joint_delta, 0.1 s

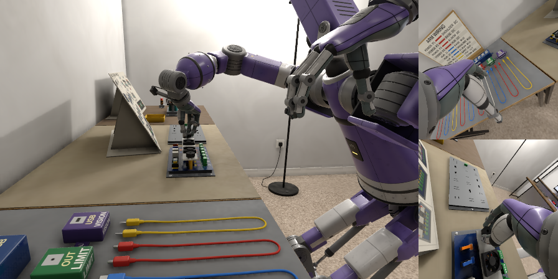R joints 146 29 -121 80 -75 110 -12, 537 -245 72, 0 0 -100, -59 -81 0, 18, tips 15 28 124, 24 61 125, 6 62 125, -11 44 55. L joints 151 97 -64 128 100 -100 31, 348 367 260, 0 0 -100, -100 0 0, 96, tips 15 12 123, 21 -106 124, 4 -106 125, -13 -107 122. Torso joints 284. Base. Camera 569 740 317, -11 -96 -26, -99 11 1

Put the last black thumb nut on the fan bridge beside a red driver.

R463487517373615537676485t502513496i499492497m500493497r500500500 L500501499500500501499500t500500500m500500500 B500500500
